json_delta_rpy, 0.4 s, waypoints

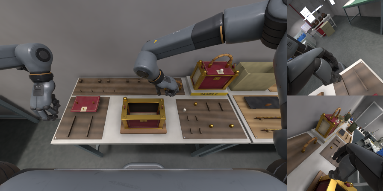R 469 -107 932, 0 0 -100, 8 -100 0, 37, tips 16 20 123, 26 74 125, 6 74 124, -13 40 66. L 352 371 969, 1 0 -100, 100 1 1, 33, tips 16 -22 124, 26 -71 125, 6 -71 124, -13 -40 67. Base. Head 0 55. Camera 122 0 1405, 57 0 -82, 0 -100 0

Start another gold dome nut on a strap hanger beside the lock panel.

{"right": {"position": {"x": 17.7, "y": -121.7, "z": -48.2}, "rotation": {"roll": -0.5, "pitch": 0.3, "yaw": 25.5}, "thumb": {"thumb_x": 0.1, "thumb_y": 0.7, "thumb_z": 0.0}, "index": {"index_x": 0.1, "index_y": 0.1, "index_z": 0.0}, "middle": {"middle_x": 0.0, "middle_y": -0.4, "middle_z": 0.0}, "ring": {"ring_x": -0.2, "ring_y": 0.2, "ring_z": -0.5}}, "left": {"position": {"x": 0.2, "y": 0.0, "z": 0.0}, "rotation": {"roll": 0.1, "pitch": 0.0, "yaw": 0.0}, "grip": 0.35, "thumb": {"thumb_x": -0.1, "thumb_y": -0.1, "thumb_z": 0.0}, "index": {"index_x": -0.3, "index_y": 0.0, "index_z": 0.0}, "middle": {"middle_x": 0.0, "middle_y": -0.1, "middle_z": 0.0}, "ring": {"ring_x": -0.1, "ring_y": 0.1, "ring_z": -0.8}}, "head": {"pan": 0.1, "tilt": 0.0}}
